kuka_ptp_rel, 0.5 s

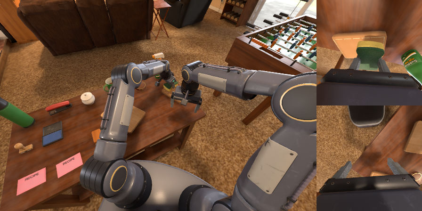R joints -29 39 5 90 -22 64 45, 446 3 236, 0 0 -100, 0 100 0, 110. L joints -1 67 3 51 -14 43 -26, 724 126 102, 34 -22 -91, 54 84 0, 46. Torso joints 521. Camera 45 21 766, 57 17 -80, 28 -96 0

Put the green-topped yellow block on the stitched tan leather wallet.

R: PTP_REL {A1 -0.01, A2 -0.04, A3 0.00, A4 0.06, A5 -0.01, A6 -0.03, A7 0.02}
L: PTP_REL {A1 -3.67, A2 7.14, A3 -2.47, A4 -5.46, A5 -0.39, A6 -1.81, A7 6.34}
L: GRIP(44.8)
